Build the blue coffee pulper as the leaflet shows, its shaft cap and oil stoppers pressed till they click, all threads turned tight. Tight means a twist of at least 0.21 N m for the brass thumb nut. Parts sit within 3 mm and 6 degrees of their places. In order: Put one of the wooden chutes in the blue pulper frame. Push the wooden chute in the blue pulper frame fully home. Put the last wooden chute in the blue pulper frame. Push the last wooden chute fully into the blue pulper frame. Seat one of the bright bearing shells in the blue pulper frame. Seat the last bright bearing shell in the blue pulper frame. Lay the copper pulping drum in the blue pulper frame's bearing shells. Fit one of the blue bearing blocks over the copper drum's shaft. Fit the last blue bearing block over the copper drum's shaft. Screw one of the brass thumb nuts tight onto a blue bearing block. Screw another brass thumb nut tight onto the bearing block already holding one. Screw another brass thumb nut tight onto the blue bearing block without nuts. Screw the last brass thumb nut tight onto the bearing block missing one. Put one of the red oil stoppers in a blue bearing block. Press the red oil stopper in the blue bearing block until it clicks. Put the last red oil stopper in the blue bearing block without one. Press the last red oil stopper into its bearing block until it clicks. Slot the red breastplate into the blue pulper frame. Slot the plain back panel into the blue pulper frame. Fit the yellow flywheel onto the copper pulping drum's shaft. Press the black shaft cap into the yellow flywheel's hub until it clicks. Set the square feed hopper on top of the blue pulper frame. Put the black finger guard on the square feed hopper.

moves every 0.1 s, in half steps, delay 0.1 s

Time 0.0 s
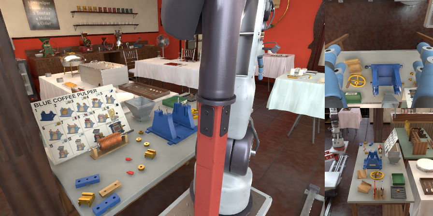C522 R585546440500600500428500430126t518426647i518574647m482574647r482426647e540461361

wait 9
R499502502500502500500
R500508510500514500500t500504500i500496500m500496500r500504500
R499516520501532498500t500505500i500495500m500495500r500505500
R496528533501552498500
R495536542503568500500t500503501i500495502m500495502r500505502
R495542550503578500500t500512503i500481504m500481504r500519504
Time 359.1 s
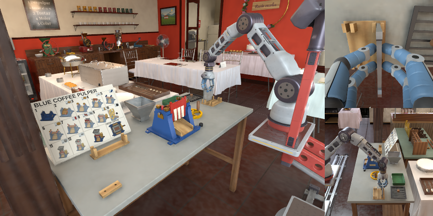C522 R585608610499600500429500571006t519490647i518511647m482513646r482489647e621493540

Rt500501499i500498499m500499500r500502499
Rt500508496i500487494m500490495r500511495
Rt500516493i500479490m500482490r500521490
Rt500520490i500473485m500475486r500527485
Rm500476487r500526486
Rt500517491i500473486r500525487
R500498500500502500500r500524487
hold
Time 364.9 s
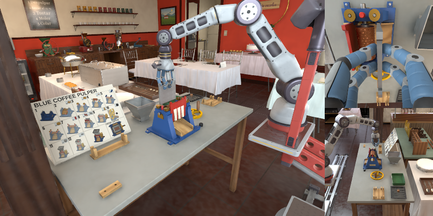C522 R502568505499600501429498570002t519492646i518510646m482510646r482492646e593483485

R500510500
R503510500
R502510501
R500510500
R500510500
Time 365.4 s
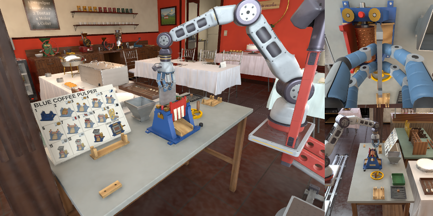C522 R503571505499600501429498570002t519492646i518510646m482510646r482492646e592483485

R501510498
R500510500
R500512500
R500510500
R500510500
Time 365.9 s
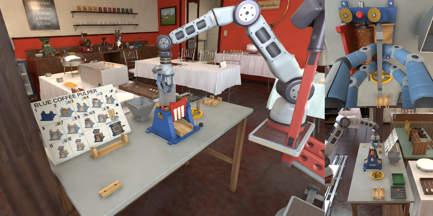C522 R502574505499600501429498570002t519492646i518510646m482510646r482492646e591484485

R500510500
R500512500
R500510500
R500512500
R500510500r500523488
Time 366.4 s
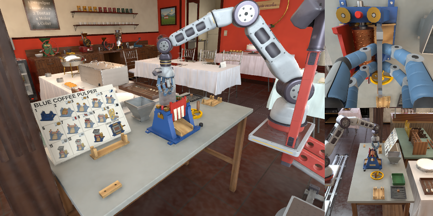C522 R502578505499600501429498571002t519492646i518510646m482510646r482492646e591484486

R500510500
R500510500
R500510500
R500512500
R501510498
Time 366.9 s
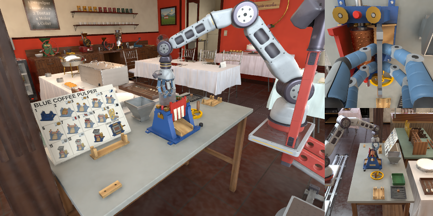C522 R502581505499600501429498571002t519492646i518510646m482510646r482492646e590485486

R501510498
R500510500
R500510500
R502510501
R500510500
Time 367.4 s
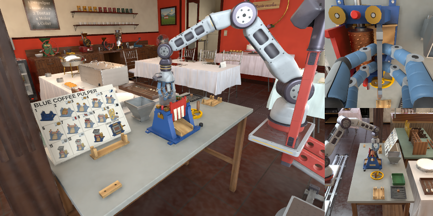C522 R502584505499600501429498571002t519492646i518510646m482510646r482492646e589486486

R500512500
R500510500
R500510500
R500510500
R500512500
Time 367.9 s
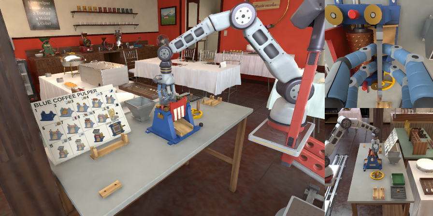C522 R502587505499600502429498571002t519492646i518510646m482510646r482492646e588487486

R502510501
R502510501
R501508498
hold
R500498500
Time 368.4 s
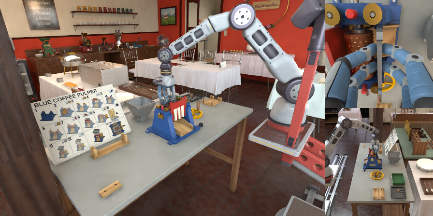C522 R502589505499600501429498571002t519492646i518510646m482510646r482492646e587487486

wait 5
R500500500t500512494i500481491m500481490r500517492
Rt500504499i500494498m500494498r500505498
Rt500499500i500501500m500501500r500499500
R500502500500502500500
Rm500501500
Rt500499500i500501500r500499500
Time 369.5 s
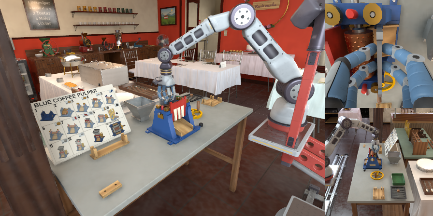C522 R502589505499600501429498571006t519491647i518512647m482512646r482490647e587487486

Rt500497500i500503500m500503500r500497500
Rt500491500i500507500m500507500r500492500
Rt500490500i500508500m500510500r500491500
Ri500505500m500507500
Rt500497500m500503500
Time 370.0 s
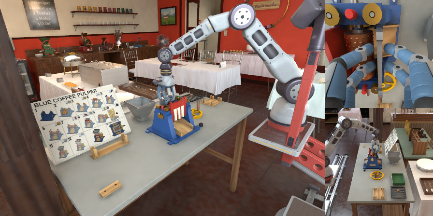C522 R502589505499600501430498571018t519483647i518518647m482518646r482484646e587487486

hold
Rm500499500
R500494500
R500474500
R502452501501496498500
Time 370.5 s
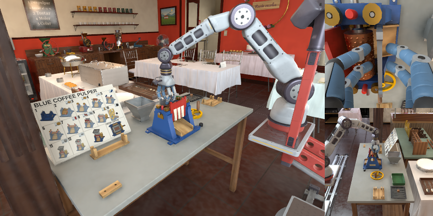C522 R502588505499600501430498571024t519480647i518520647m482520646r482480647e587487486

R508436509501478496500
R516436521502456494500
R532454544502434491500
R546478560502422488500
R555494572500418487500
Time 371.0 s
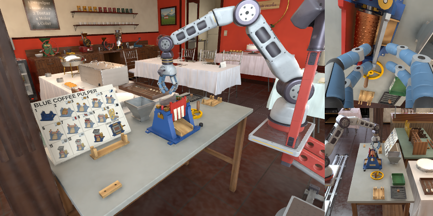C522 R507575511502600503410501544024t519480647i518520647m482520646r482480647e592483487

R559498573499418489500
R558502575499416489500
R559500573498416486500
R558500575497416485500
R558504572495418483500
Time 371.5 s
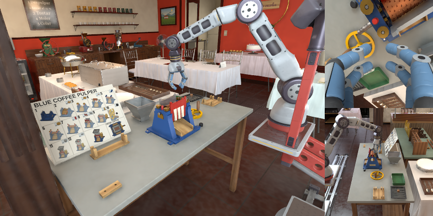C522 R522575529509599507404511473024t519480647i518520647m482520646r482480647e598480493

R553512565494418485500
R546520558494416485500
R538534549493416484500
R530546539491418482500
R520562526489418481500
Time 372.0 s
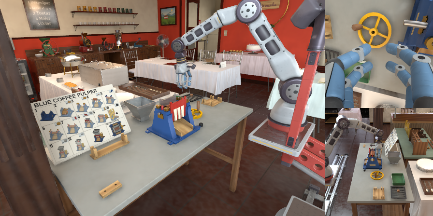C522 R533579544516598510442517421024t519480647i518520647m482520646r482480647e601480499

R515574517489418481500
R507586508487418482500
R502592501487420482500
R500590500485424480500
R498582499485430483500
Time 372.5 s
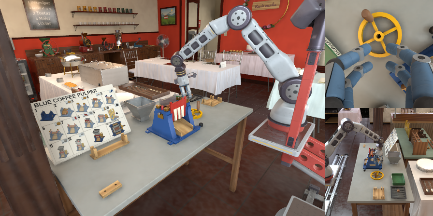C522 R536600548524596514517510402024t519480647i518520647m482520646r482480647e593487503

R498566499488446486500
R500546497492462491500
R500522500495480496500
R500508500
R500500500
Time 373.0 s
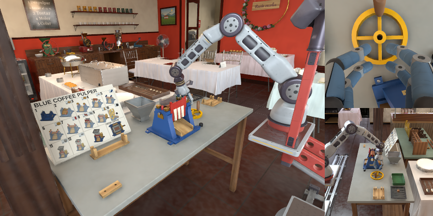C522 R536612548528595516551499414024t519480647i518520647m482520646r482480647e586495506

hold
hold
R507516501t500497500i500504500m500503500r500496500
R513532503501500498500t500493500i500507500m500507500r500493500
R517544504t500491500i500510500m500510500r500490500
R516544505t500493500
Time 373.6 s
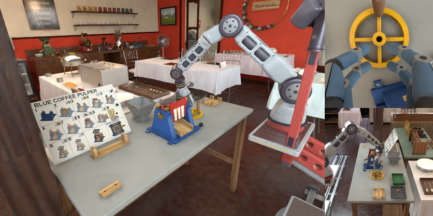C522 R538616548528595516551500414032t519476647i518524647m482524646r482476647e585495506

R516544505
R515542507
R512538507
R511534506
R505520504502500501500
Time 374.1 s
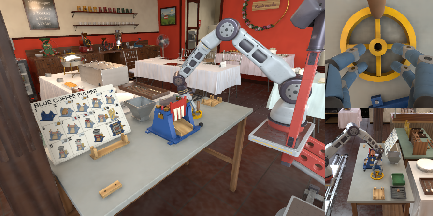C522 R541627550528595516551500414044t519470647i518530647m482530646r482470647e583500509

hold
R500502500
hold
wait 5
Rt500504500i500496500m500497500r500504500
Rt500505500i500494500m500495500r500505500
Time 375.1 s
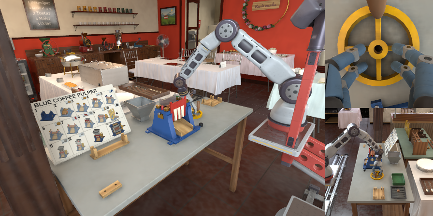C522 R542629550528595517551500414044t519470647i518530647m482530646r482470647e582501510

Rt500505500r500505500
Rt500505500i500494500m500495500r500505500
Rt500505500i500494500m500496500r500505500
Rt500505500i500494500m500496500r500505500
Rt500500499i500498500m500496500r500505500
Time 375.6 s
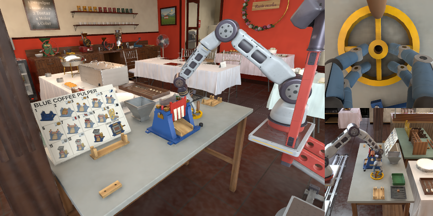C522 R542629550528595517551500414029t519477647i518522647m482524646r482477647e582501510

Rt500499499i500499499m500496500r500505500
Rm500496500r500505500
Rm500496500r500505500
Rm500496500r500505500
Rm500496500r500505500
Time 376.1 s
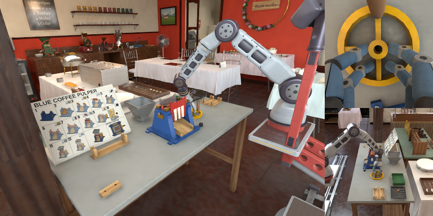C522 R542629550528595517551500414030t519476646i518522647m482518646r482484647e582501510

Rm500496500r500505500
Rm500496500r500505500
Rm500496500r500501500
Rm500496500
Rt500499500i500499500m500496500r500500499
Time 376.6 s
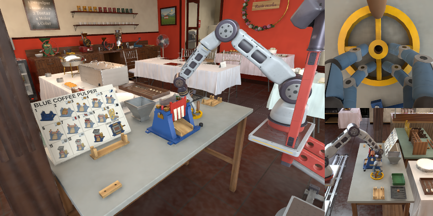C522 R542629550528595517551500414031t519476646i518523647m482513646r482488647e582501510

Rm500496500
Rt500501500i500498500m500499500r500503499
Rt500513496i500481493m500483491r500520491
Rt500524491i500466484m500469481r500534481
Rt500529486i500459476m500461472r500541472
R500500500m500462474
R500500500500502500500t499521491i500467484m500469481r500533480
Rt499518493i500471487m500473485r500529484
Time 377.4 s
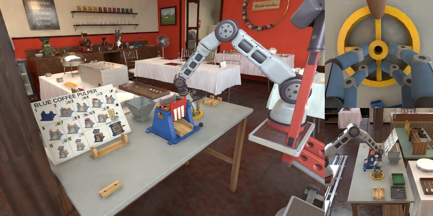C522 R542629550528595517551500414024t519479645i518520646m482509645r482490646e582501510

Rt499519492i500469485m500471483r500531482
Rt500523490i500465482m500467479r500534478
Rt500519492i500471486m500472484r500529483
R500496500
R500476500t500520492i500469485m500471483r500531482
R500450500500506500500t500523490i500465482m500467479r500535478
R502422501504528501500t500526488i500462479m500464476r500538475
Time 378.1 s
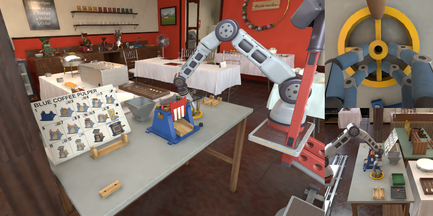C522 R542628550528595516550500413025t519479646i518520646m482509646r482490646e582500510

R505406504506552502500t499527487i500460477m500463474r500539473
R507404503506570502500
R509408502507580501500
R508414499507584498500
R508412496505584497500
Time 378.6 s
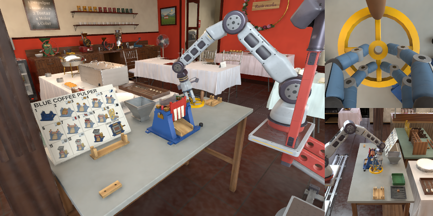C522 R544605550531595505500506400024t518479646i518520646m482509645r482490646e590492509

R508410493503582497500
R509410489502582494500
R510414485501584493500
R510420485500584490500
R511428483499582489500
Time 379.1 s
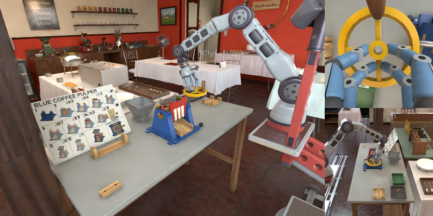C522 R546584547531594485434509425024t518479646i518520646m482509645r482490646e598486509

R509436482497582485500
R511444480495582483500
R509452482495582481500
R509458482494580479500
R507466485493580477500
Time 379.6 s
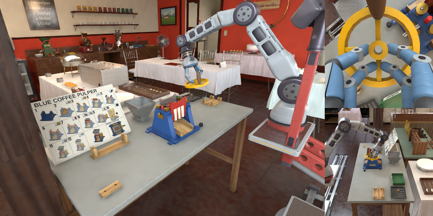C522 R548571542525590465404518479024t518479646i518520646m482509645r482490646e604483511

R507472485492580475500
R506478487491578472500
R507484488490578471500
R506488489488576470500
R503492490485576467500
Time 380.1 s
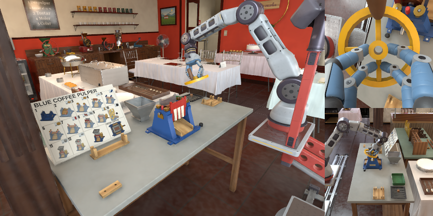C522 R550565537512583445422542547024t518479646i518520646m482509645r482490646e609481513

R501496493485574465500
R501502493483574463500
R501502493480572464500
R499504494477570461500t500527487m500464476
R498508496475568461500
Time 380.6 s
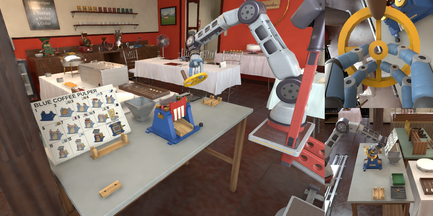C522 R549565535496573431480567572024t518479645i518520646m482509645r482490646e612481516

R498512496473568460500
R498512496471566459500
R497516497467564458500
R496522499466562460500
R494528501464560458500
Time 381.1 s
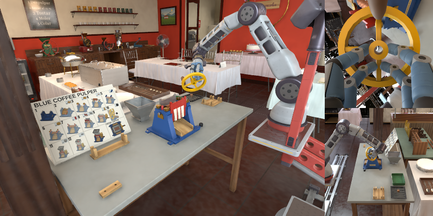C522 R548568533478559422543578546024t519480645i518520646m482509645r482490646e614482520

R496532499463560457500
R497538500460558457500
R500542500457556458500
R500548503456556459500
R503550503454554458500
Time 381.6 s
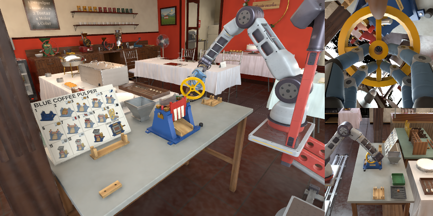C522 R546577533459545421578562495024t519480645i518520646m482509645r482490646e615486527

R505554504454554458500
R505554504453552457500
R506550502456548459500
R503546500459542465500
R493530489470530476500
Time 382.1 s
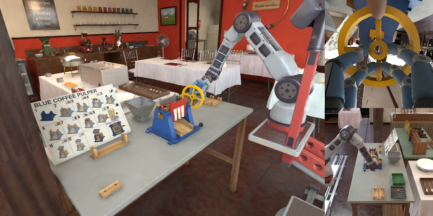C522 R547591535437533430577513437024t519480645i518520646m482509645r482490646e615491534

R482516481483516486500
R484504482
R493500492498502499500
R501496498500500500500
R502496501
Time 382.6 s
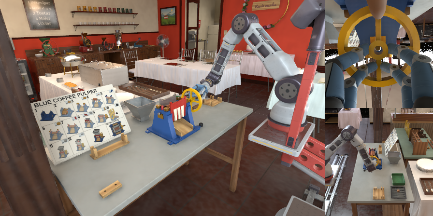C522 R544595532432531434570499428024t519480645i518520646m482509645r482490646e613493535

hold
R500498500
R497500500502502501500
R496500499
hold
